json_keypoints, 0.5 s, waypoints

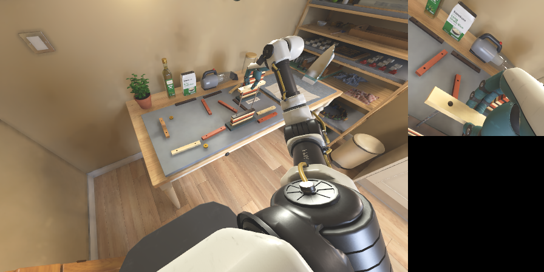R 521 -556 298, 2 0 -100, 100 -1 2, 17, tips 14 30 124, 24 61 125, 6 62 125, -10 43 56, -22 41 51. Base. Head -29 49. Camera 79 -43 666, 55 -31 -78, -48 -88 2
{"arm": {"points": [519.1, -555.6, 417.6, 503.2, -555.6, 297.3, 539.8, -555.9, 298.0], "thumb": [14.3, 29.6, 124.1], "index": [24.1, 60.7, 125.3], "middle": [6.1, 61.8, 125.2], "ring": [-9.8, 43.0, 55.8], "little": [-21.7, 41.4, 51.2]}, "base": [0.0, 0.0, 0.000], "head": [-0.498, 0.850]}

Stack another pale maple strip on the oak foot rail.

{"arm": {"points": [525.8, -555.1, 389.5, 514.0, -555.0, 269.6, 536.2, -555.6, 269.4], "thumb": [15.7, 49.8, 117.9], "index": [22.1, 49.1, 121.3], "middle": [5.5, 53.3, 121.6], "ring": [-9.9, 43.3, 55.6], "little": [-21.0, 40.6, 51.9]}, "base": [0.0, 0.0, -0.001]}
